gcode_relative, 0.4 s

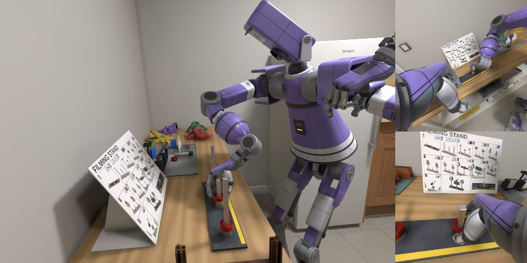R 493 22 854, 33 30 -90, 67 -74 0, 27, tips 14 17 124, 15 75 126, 6 43 72, -10 40 63. L 259 294 1163, -13 -22 -97, -86 50 0, 29, tips 15 -16 124, 15 -78 125, 7 -43 74, -10 -40 66. Base. Camera 858 626 1283, -43 -87 -25, -89 46 -6

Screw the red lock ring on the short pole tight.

T1 G91 G1 X-0.3 Y-1.1 Z0.1 A-0.3 B0.1 C20.6 S6.3
T1 M100 (thumb) 0.4 5.4 0.1
T1 M100 (index) 0.3 -5.4 -0.2
T1 M100 (middle) 0.0 -0.3 2.1
T1 M100 (ring) 0.0 -0.2 2.3
